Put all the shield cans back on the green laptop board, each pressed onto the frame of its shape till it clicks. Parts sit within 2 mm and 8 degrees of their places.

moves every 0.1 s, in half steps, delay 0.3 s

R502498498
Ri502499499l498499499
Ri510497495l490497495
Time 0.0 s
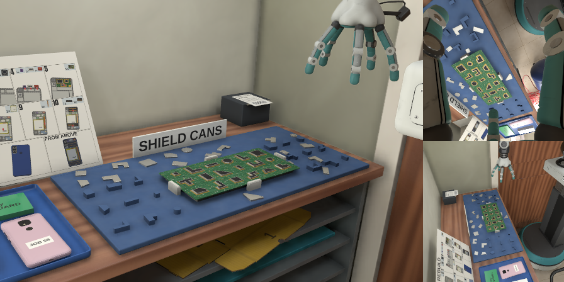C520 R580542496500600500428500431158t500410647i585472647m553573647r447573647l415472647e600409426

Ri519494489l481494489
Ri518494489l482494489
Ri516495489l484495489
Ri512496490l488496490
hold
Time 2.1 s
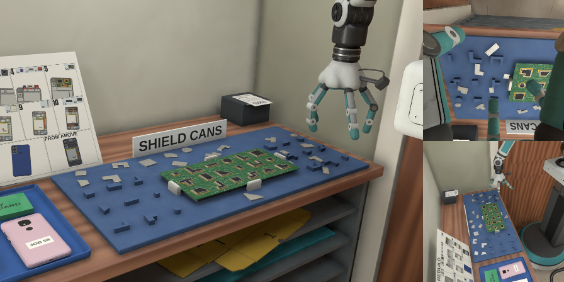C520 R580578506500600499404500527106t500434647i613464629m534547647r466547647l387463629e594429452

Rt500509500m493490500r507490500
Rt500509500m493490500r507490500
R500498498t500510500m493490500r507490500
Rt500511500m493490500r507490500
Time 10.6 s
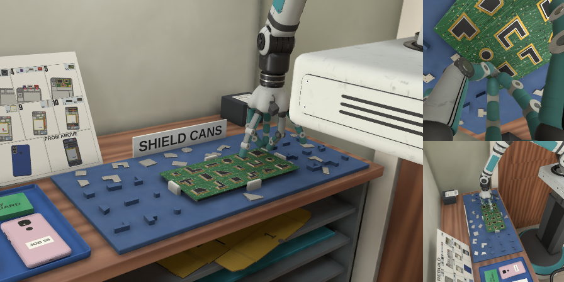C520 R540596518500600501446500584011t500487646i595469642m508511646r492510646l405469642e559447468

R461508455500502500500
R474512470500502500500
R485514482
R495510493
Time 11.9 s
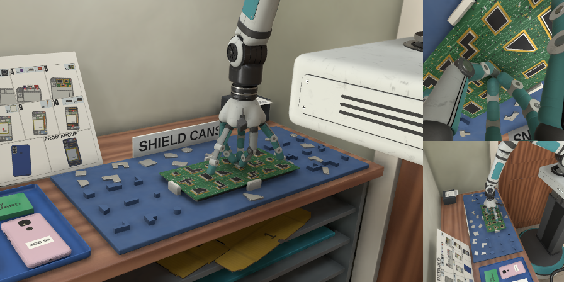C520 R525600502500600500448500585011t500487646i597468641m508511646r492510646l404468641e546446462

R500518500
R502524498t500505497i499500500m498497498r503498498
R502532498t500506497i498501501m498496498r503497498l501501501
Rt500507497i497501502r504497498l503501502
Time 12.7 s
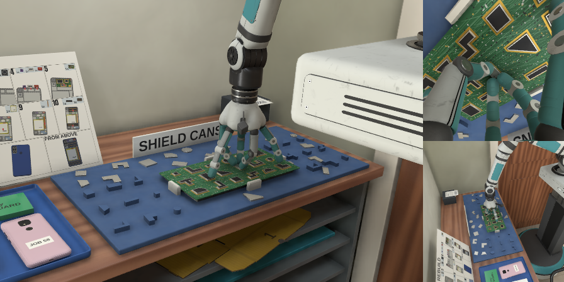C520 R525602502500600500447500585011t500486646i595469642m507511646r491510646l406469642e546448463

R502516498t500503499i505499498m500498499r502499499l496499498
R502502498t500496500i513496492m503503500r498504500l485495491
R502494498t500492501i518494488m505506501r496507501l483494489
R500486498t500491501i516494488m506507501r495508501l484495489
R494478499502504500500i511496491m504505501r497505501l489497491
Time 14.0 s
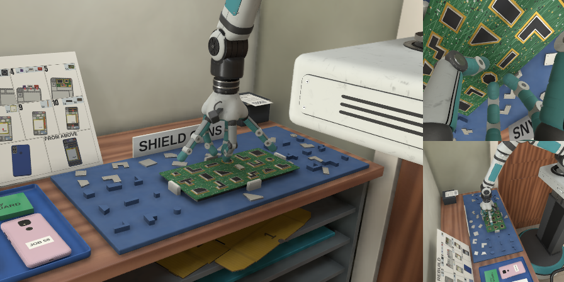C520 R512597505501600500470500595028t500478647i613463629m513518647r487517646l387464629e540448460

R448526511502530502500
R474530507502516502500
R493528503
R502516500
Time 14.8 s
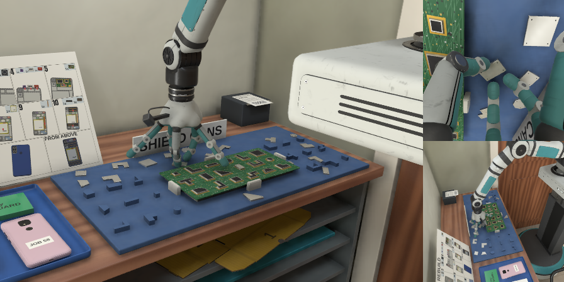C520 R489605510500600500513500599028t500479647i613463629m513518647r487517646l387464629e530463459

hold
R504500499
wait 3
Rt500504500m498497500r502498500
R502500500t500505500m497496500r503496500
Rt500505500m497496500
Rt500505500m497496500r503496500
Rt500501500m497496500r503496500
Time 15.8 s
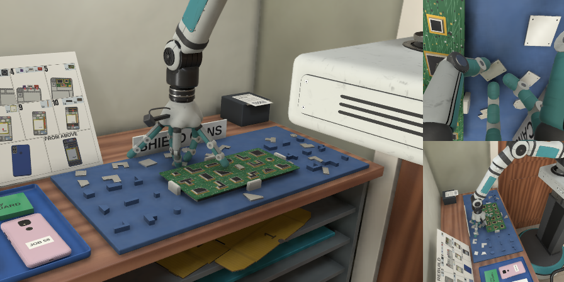C520 R490605510500600500513500599025t500480647i613463629m512517647r488517647l387464629e530463460

Rt500502499m499498499r501498499l501500501
Rt500505497i497501502m497496497r503496497l505501504
Rt500506496i495502505m498497497r502497497l506502505
Rt500507497i494502505m497496498r503496498l506502505
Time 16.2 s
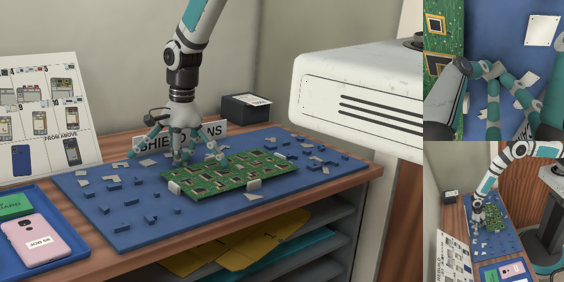C520 R490605511500600500513500599017t500484647i613463629m510514647r490513647l387464629e530463460

R502498498i494502505m498496498r502496498l506502505
R502484498i494502505l506502505
R503470497500504500500i494502505l506502505
R511464486500514500500i494502504l506502504
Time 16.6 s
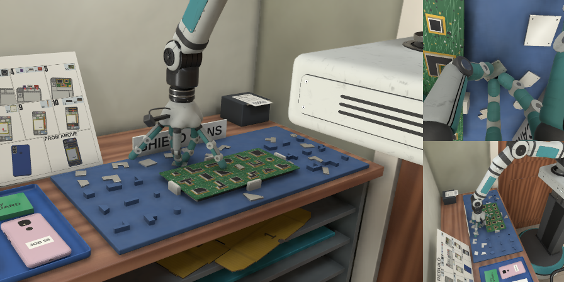C520 R490605511500600500513500599012t500487645i608465634m508512646r492512646l393465634e530463460

R523470470500528500500i494502504l506502504
R537480453500548500500
R548490439500562500500i495501503l505502503
R551498433500564500500
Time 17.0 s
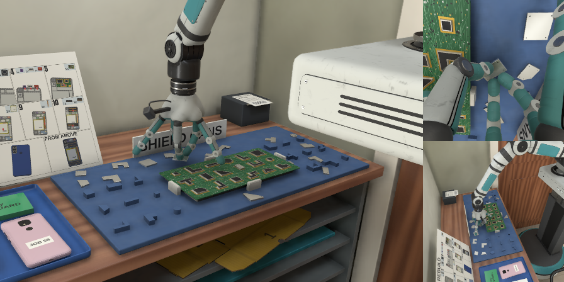C520 R491600509500600500520500598012t500487646i600467639m508512646r492512646l400468640e531459458

R549500435498562500500
R541498445498554500500i497501501l503501501
R534500456500542500500
R523504470500528500500i498501501l503501501
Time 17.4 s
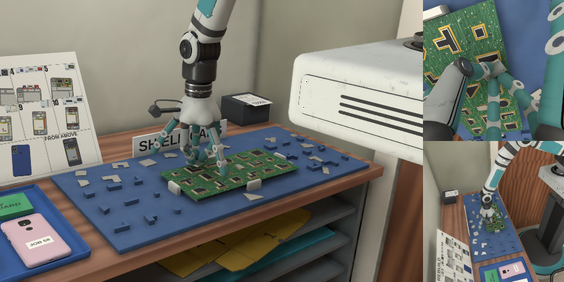C520 R500598496500600500559500581012t500487646i596469642m508512646r492512646l405470643e533449455

R514508483498516500500i496502502l503501502
R506506493
R504502499500502500500
hold
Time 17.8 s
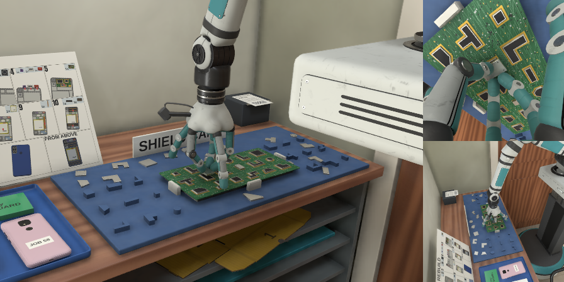C520 R506599488500600500579500561012t500487646i593470643m508512646r492512646l408471644e534444453

hold
R502500498
R502502498
R502504500
R502508500
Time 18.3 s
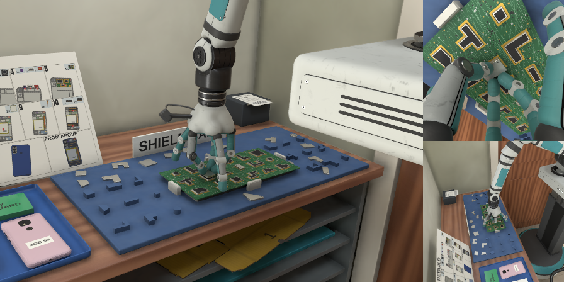C520 R507600487500600500580500560012t500487646i589471645m508512646r492512646l410471646e534445453

R502514500
R502518498
R502524498
R502530498
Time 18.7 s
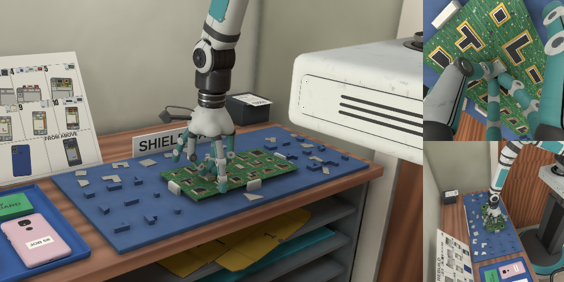C520 R507601487500600500580500560012t500487646i589471645m508512646r492512646l410471646e534446454

hold
R506528501
R506528501500500498500
hold
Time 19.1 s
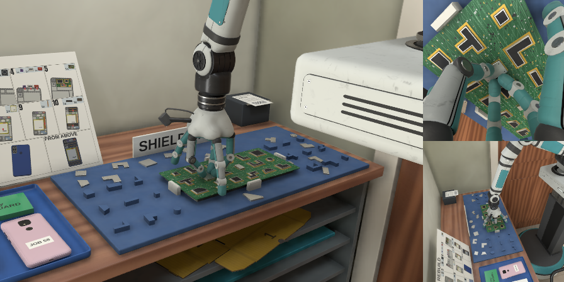C520 R506602487499600500580501560013t500488644i589471645m507514646r493514646l410471646e533447454

hold
R504514501l499499499
R504500501t500499500i506498497m501497499r499497499l493497496
R504490501t500492501i515495491m504503500r496503500l484495490
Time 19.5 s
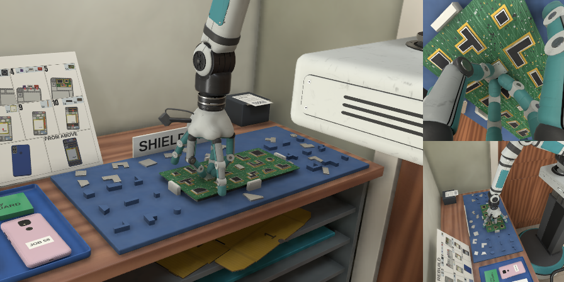C520 R506602487499600500580501560013t500488644i589471645m507514646r493514646l410471646e533447454

R504484501t500488502i518494489m507507501r493507501l484495490
R509478496t500489502i516495489l487496491
R515476489500504500500i511496491l490496491
R531484478500514500500l493497493
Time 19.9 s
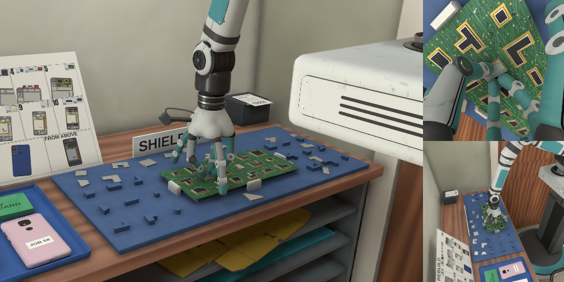C520 R506601487500600500580500560013t500486645i595469643m508512645r492512645l404469642e534446454

R548492466500522500500r499501500l495498495
R565498455500528500500i502499498
R575498449500534500500
R577500447500534500500
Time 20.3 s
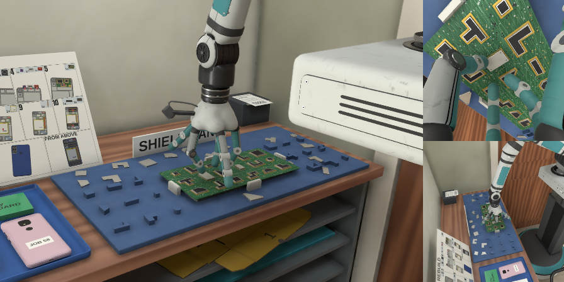C520 R509597485500600500583500556033t500475647i611464631m514520647r486520647l390464632e536442452

R570504450500530500500i501500499
R550518466500522500500
R529532480500512500500
R512534492
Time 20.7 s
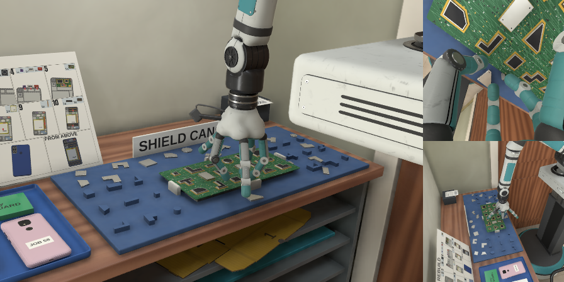C520 R524597475500600500593500536034t500475647i612463630m514520647r485520647l388463629e541437452

R504526499500502498500i502499498
R502514498
R503506497500500500500
Ri501500499
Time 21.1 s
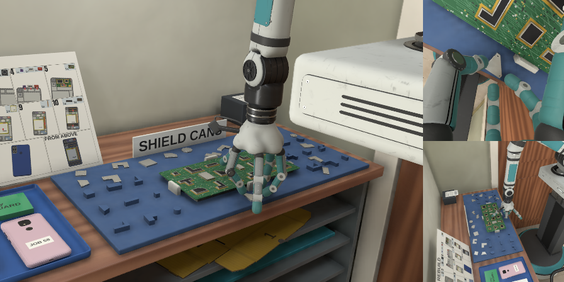C520 R531603470500600500597500525034t500475647i611464631m514520647r485520647l388463629e541440455

R502498500
hold
hold
R500500500t500502500m499498500r501499500
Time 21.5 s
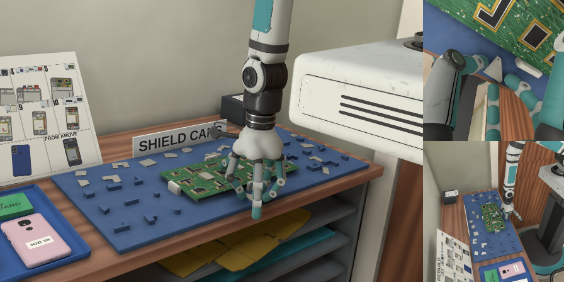C520 R531605470500600500597500525034t500475647i613463629m514520647r485520647l388463629e540442456

Rt500505500m497496500r503496500
R502500500t500505500m497496500
Rt500505500m497495500r503496500
Rt500505500m497495500r503496500
Rt500505500m497496500r503496500
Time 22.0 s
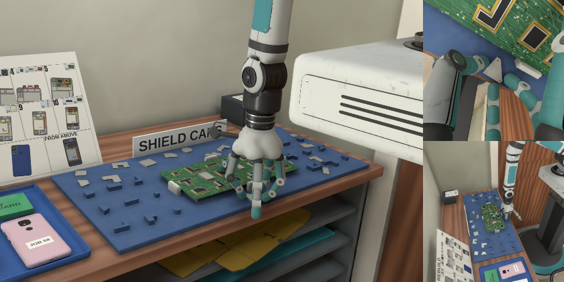C520 R531605470500600500597500525031t500477647i611464631m514519647r486519647l388463629e540442456

Rt500503499m498498499r502498499l500500501
Rt500505497i499500501m497496497r503496497l503501503
Ri497501503l505502505
R502498500t500506497i495502504m496495497r504495497l506502505
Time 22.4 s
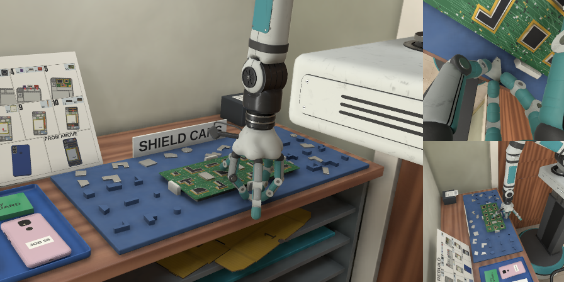C520 R531605470500600500597500525020t500483647i611464631m511514647r489515647l388463629e540442456

R502484500t500505498i494502505l506502505
R502468500i494502505l506502505
R500450502i494502505l506502505
R494442511500498500500i494502505l506502504
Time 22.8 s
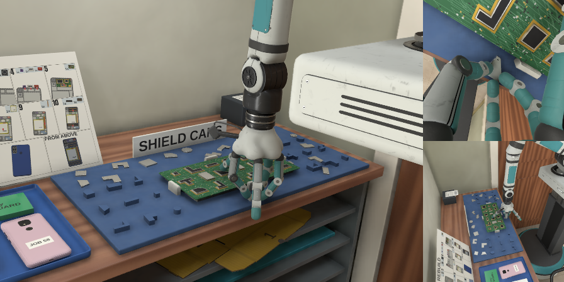C520 R531605470500600500597500525015t500485645i610464632m510512646r490513646l390464632e540442456

R473458541500492500500i496501503l506502504
R452482569498488500500l505502503
R443496582498486500500l506502504
R446502578500488500500
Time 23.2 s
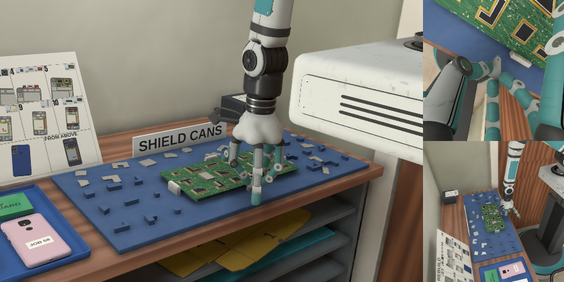C520 R530596471500600501597500525015t500486646i602467639m510512646r490513646l398467638e544434451

R461510559502490500500l505502503
R475518538
R490524518
R497526505500498502500
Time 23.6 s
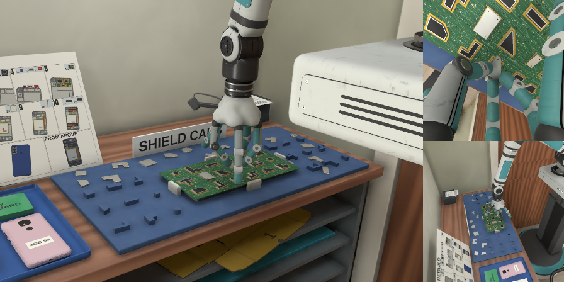C520 R519594487500600500594500534015t500486646i600467640m510512646r490513646l405469642e542438453

R502516500
hold
hold
hold
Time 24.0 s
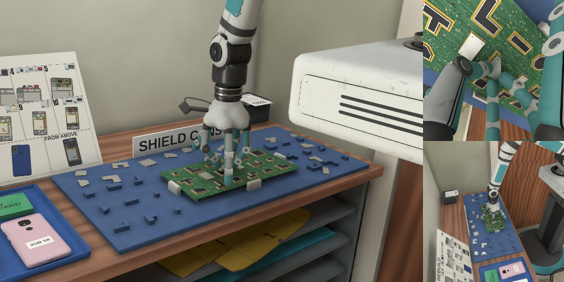C520 R515599492500600500593500537015t500486646i600467640m510512646r490513646l408470644e540444456

R502500498500496500500
R502502498500490500500
R502504498
R502508498
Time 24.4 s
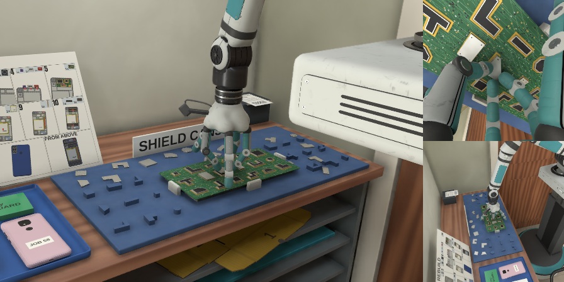C520 R516600492500600500593500537015t500486646i600467640m510512646r490513646l408470644e540444457

R502514498
R502518500
R502524500
R502530498
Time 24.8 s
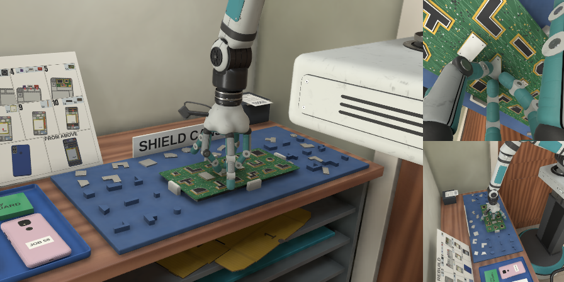C520 R516601492500600500591500541015t500486646i600467640m510512646r490513646l408470644e539445457

R504530499
hold
hold
R504514501t500502499i501500499m497495498r505497498l499500499
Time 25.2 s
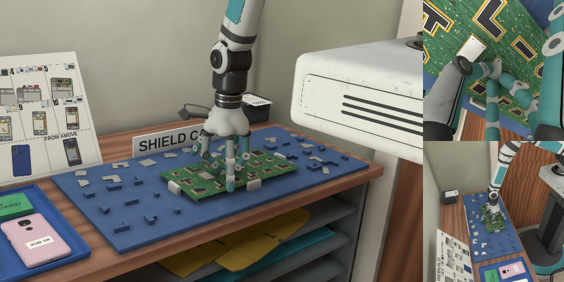C520 R515602492499600500591500541015t500487645i600467640m509513646r489512646l408470644e539446458

R504500501t500498500i504499497m500499499r502501499l491497494
R504492501t500492501i508498494m503504500r499505500l484495489
R502484500t500491502i509497493m504506501r498507501l484495489
R501476504502494500500r498507501l488496491
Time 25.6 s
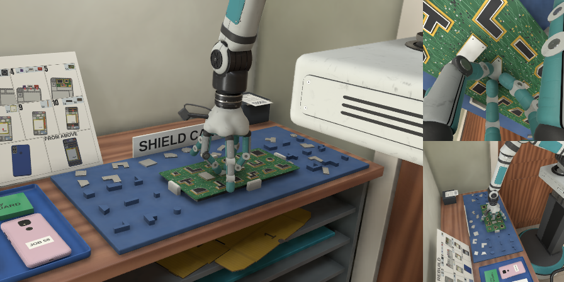C520 R515602492500600500591500541015t500486645i599468640m509513646r489512646l407470644e539446458

R500476510502488500500l492497493
R496484528500474500500i504499497r499501500
R492494545500458500500
R488498563500444500500i504499496
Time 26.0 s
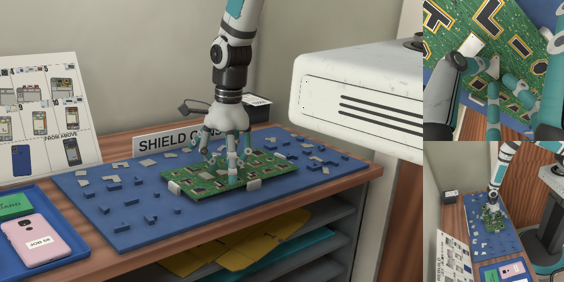C520 R515599493500600500590500544029t500478646i606466635m513518646r487518647l391465632e540444457

R486498573500434500500i504498496
R485498581500426500500
R484498584500424500500
R483502578500428500500
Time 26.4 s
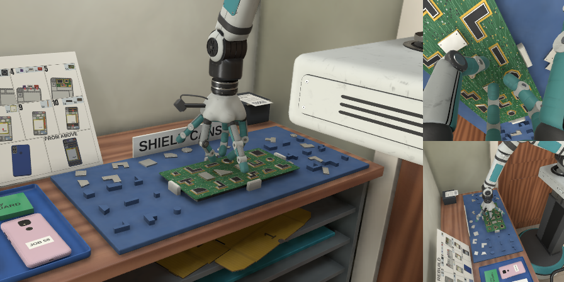C520 R513597504500600500570500571030t500477647i610465632m513518647r486519647l387463629e541446459

R486506566502438500500
R491516549502454500500
R495526534502468500500
R497530516500482500500
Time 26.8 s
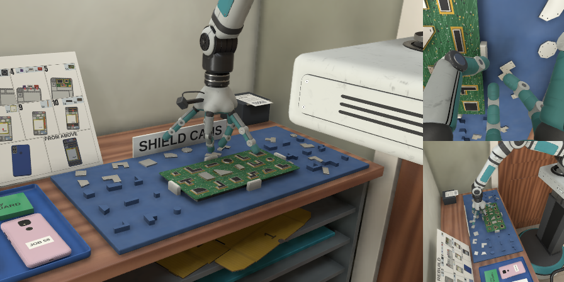C520 R509598521500600499524500597030t500477647i612463630m513518647r486519647l387463629e541455464

R499526504
R500516498
hold
hold
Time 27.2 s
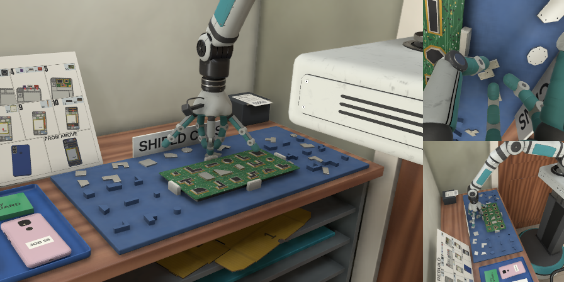C520 R508603527501600500504500600030t500477647i612463630m513518647r486519647l387463629e541464467

R502498498
Rt500502500m499498500r501498500
Rt500505500m497496500r503496500
R502500498t500505500r503496500
Rt500505500m497496500r503496500
Rt500505500m497496500r504495500
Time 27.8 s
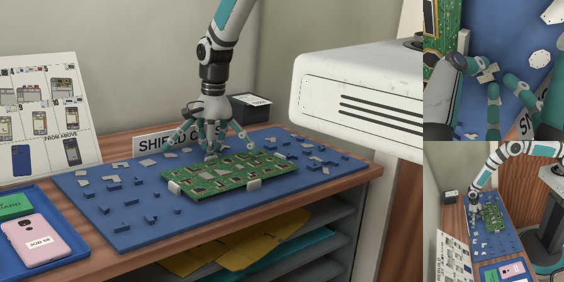C520 R508605527500600500504500600029t500478647i612463630m513518647r487518647l387463629e541466468

Rt500501499m499499499r501498499
R500500498t500504497i498501502m498497498r503496497l503501503
Rt500507496i495502505m497495497r504494496l506502505
Ri494502505m497495498r504494497l506502505
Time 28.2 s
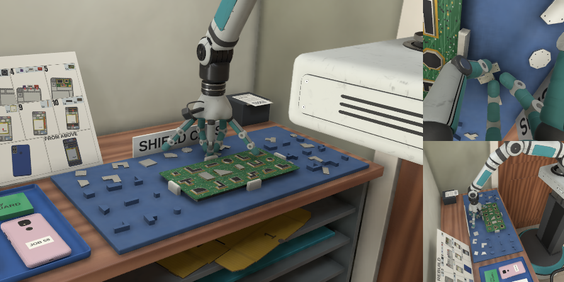C520 R508605527500600500504500600019t500483647i612463630m510513647r489515648l387463629e541466468

Rt500507497i494502505l506502505
R502498498i494502505l506502505
R502484498t500507497i494502505l506502505
R502468498500498502500i494502505l506502504
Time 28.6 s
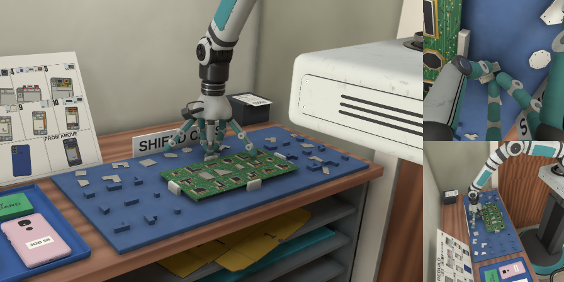C520 R508605527501600500504500600013t500485646i607465634m507509644r491514647l392465633e541466468

R509456488500492502500i496501503l506502504
R519458471500480500500l506502504
R534470446500460500500l507502504
R550486423500444500500l507502504
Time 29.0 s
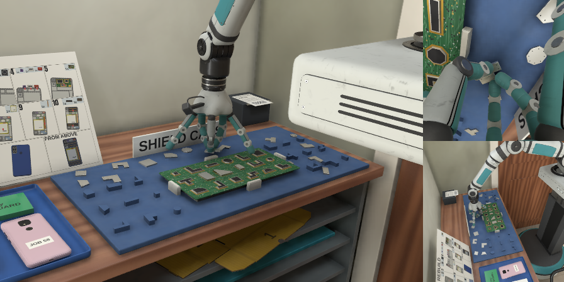C520 R508601527500600500503500600012t500486646i601467639m506508644r491515647l399467639e541463467

R559496408500434500500
R560500405500430500500i499501500l504502502
R556500410500434500500
R550500419500442500500
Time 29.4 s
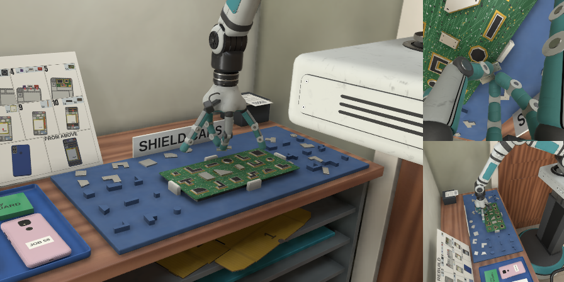C520 R516596514500600500471500596012t500486646i600467640m506508644r491515647l407469643e544451463

R543500434498452498500i496501502l502500501
R534502448498462498500i493502504
R519512469500478500500
R508520490500492500500
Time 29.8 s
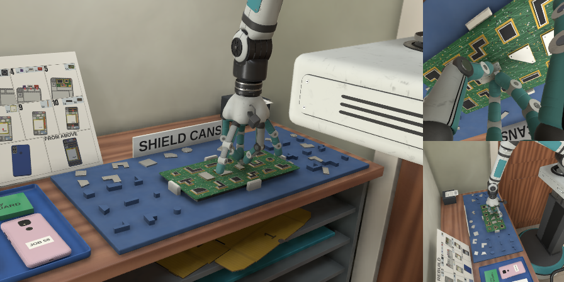C520 R527596496499600501431499573012t500486646i599468640m506508644r491515647l410471645e547441459

R502516498i497501502
hold
hold
hold
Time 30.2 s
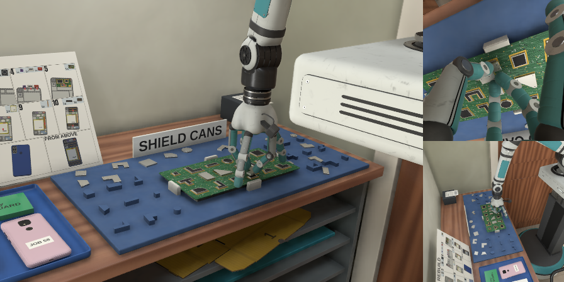C520 R531599491500600500422500562012t500486646i592470644m506508644r491515647l411471645e547440459

R504500499500504500500i501500499
R506502501500508500500
R506506501
R502508498i499500500
R500512498
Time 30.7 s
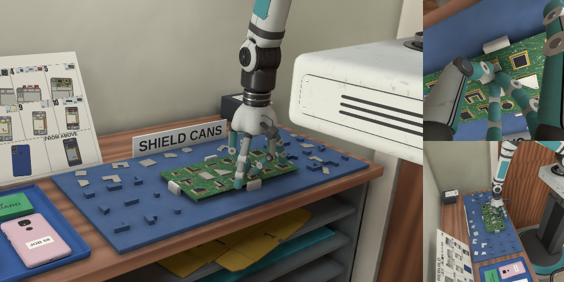C520 R531600491500600500423500564012t500486646i591471645m506508644r491515647l411471645e547441459

R500518498
R502524498
R502530498
R502532498
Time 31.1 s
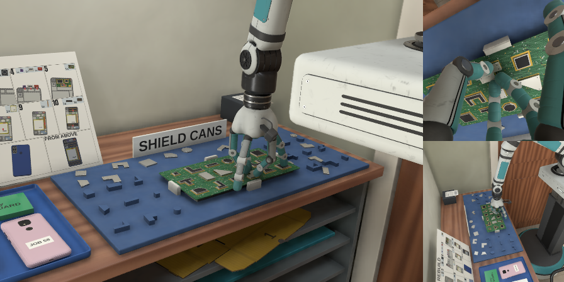C520 R531601491500600500424500565012t500486646i590471645m506508644r491515647l411471645e547442460

hold
hold
R500514498498500502500t500504499i501500499m500501500r502492498l498500499
R500500498t500498500i511497494m503505501r499497499l489497494
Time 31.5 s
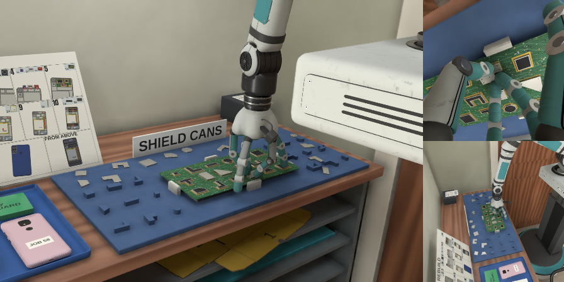C520 R531602491501600501424500565012t500486645i590471645m506508644r492516646l411471645e547443461

R500492498t500492501i517495490m507510503r496502500l481494488
R500484498t500490501i517495489m508511503r494504500l485495490
R502472498i512496491m506508502l488496491
R500464502502494500500i509497492l491497492
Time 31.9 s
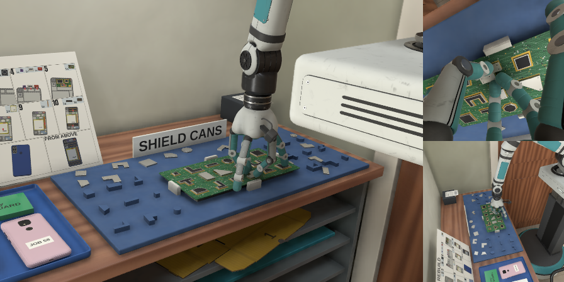C520 R531601491500600500424500566014t500485646i595469642m507510644r491515646l406469643e547443460

R486460515500480500500r499501500l493498494
R473462531500464500500
R459472546500448500500i501499499
R449482556500434500500
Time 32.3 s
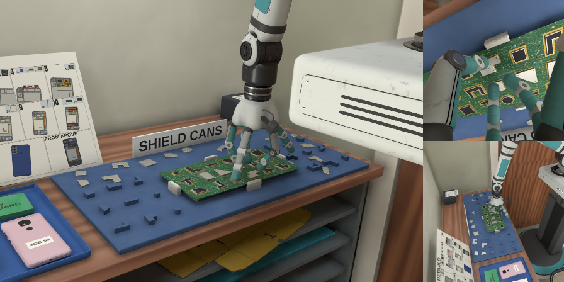C520 R531596491500600500422500563032t500476647i611464631m514519647r486519647l390464631e548439458

R441492565500424500500
R438498568500418500500
R436498570500416500500
R436498570500418502500
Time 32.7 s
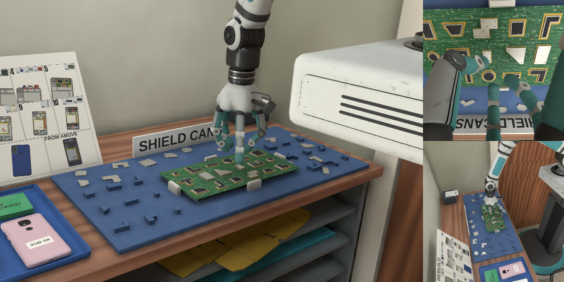C520 R521591502500600500403500526032t500476647i613463629m514519647r486519647l387464629e547439457

R438500568502418502500
R438502566502420502500
R444510559502426500500
R454522551502436500500
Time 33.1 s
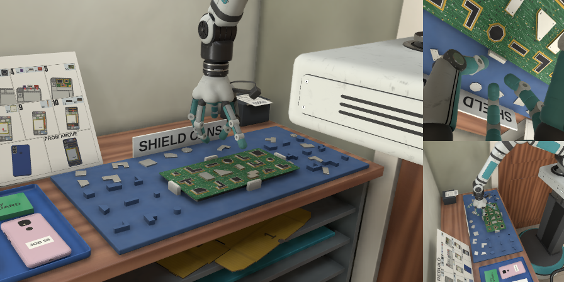C520 R507591517500600499406500466032t500476647i613463629m514519647r486519647l387464629e542448461

R467536538500454500500
R478544526500470502500
R489540512502484502500
R497530503
